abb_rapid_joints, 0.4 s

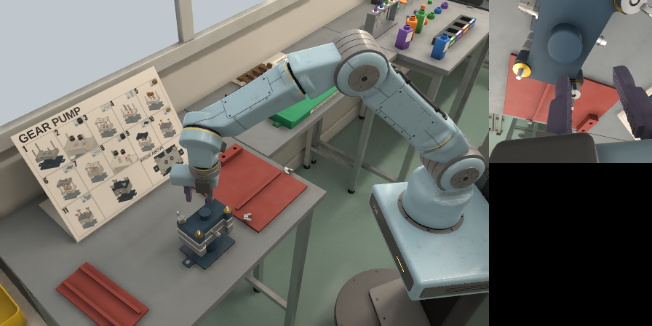R joints -2 40 -3 82 -17 67 -97, 645 5 145, 0 -1 -100, 98 -21 0, 38. Torso joints 533. Base. Camera 641 688 884, -9 -73 -68, -99 12 0
MoveAbsJ [-2.1,40.3,-2.6,82.3,-17.0,67.3,-96.8], vmax, fine, tool0;
g_MoveTo 38.2;
Set_torso [532.7];
Set_base [0.0,0.0,0.0];

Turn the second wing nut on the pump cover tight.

MoveAbsJ [1.0,42.3,-2.3,78.2,-17.8,69.6,-100.5], vmax, fine, tool0;
Set_base [0.1,0.1,0.0];
